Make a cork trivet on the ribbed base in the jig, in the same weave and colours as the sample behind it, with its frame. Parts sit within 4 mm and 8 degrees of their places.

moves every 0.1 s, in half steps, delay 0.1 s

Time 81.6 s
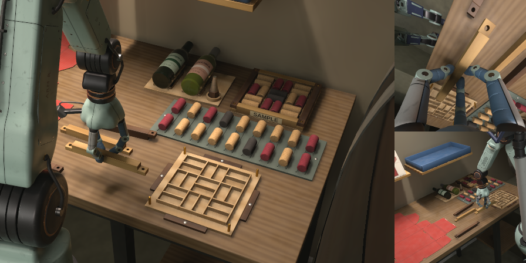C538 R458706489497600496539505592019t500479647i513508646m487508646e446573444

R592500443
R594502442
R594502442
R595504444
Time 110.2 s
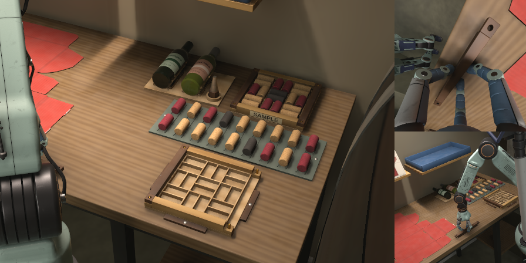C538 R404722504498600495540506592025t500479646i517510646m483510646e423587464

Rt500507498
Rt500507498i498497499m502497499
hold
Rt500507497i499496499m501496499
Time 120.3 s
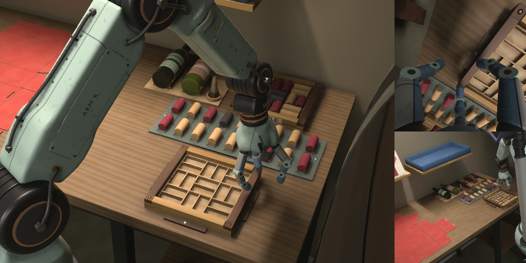C538 R546711480520598490411522539069t500458647i537521647m463521647e483589448

R580500552498500492500
R578500553498500492500
R578502553498502492500
R570504548498500492500
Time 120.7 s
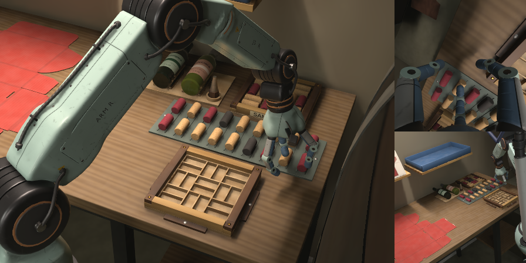C538 R563710492524596488412527539068t500458647i537521647m463521647e491600454

R562504541500500491500
R548504533500500491500
R531504522498500492500
R515502510
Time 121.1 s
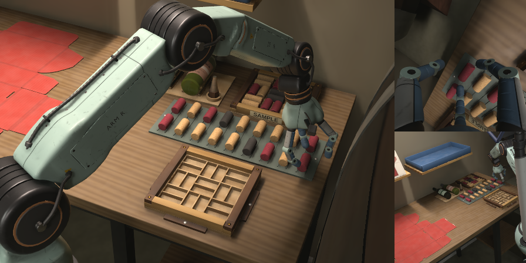C538 R576711500529595486414533539068t500458647i537521647m463521647e497613460

hold
R500500500
hold
R498504501
R501516502500498500500
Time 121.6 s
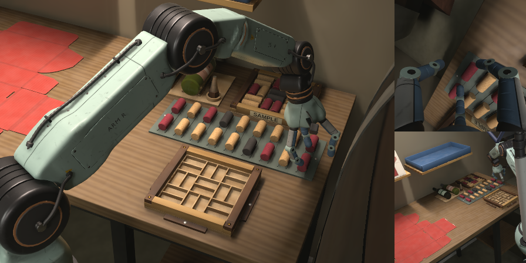C538 R577711501531594486414534539068t500458647i537521647m464521647e498615460

R501528502t500505500i496498500m505497500
R501528502
R500520500501498497500t500505500i496498500
R500508500t500501500i499500500
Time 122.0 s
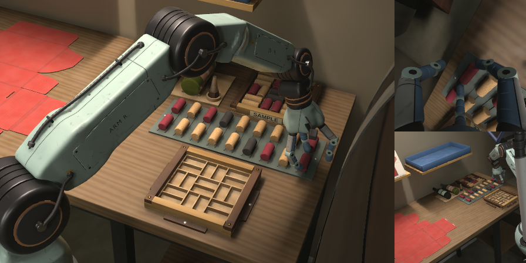C538 R577716502531594486414534538062t500461647i534520647m466519647e499617461

R500502500500500500500t500505499i494497499m506497498
Rt500502500i497498500m502499500
Rt500505499i494496499m506497499
Rt500508498i488494497m512494497
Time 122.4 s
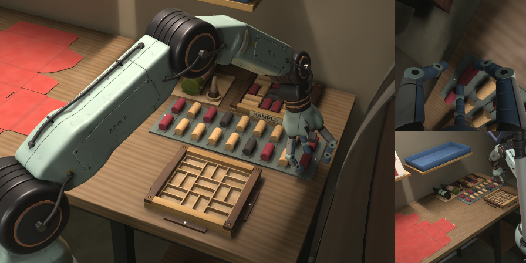C538 R577717502532594486414535538055t500465646i532518646m469517646e499618462

Rt500499500i498500500m501501500
Rm500502500
R500490500i499503500
R500478500i498502500m501502500
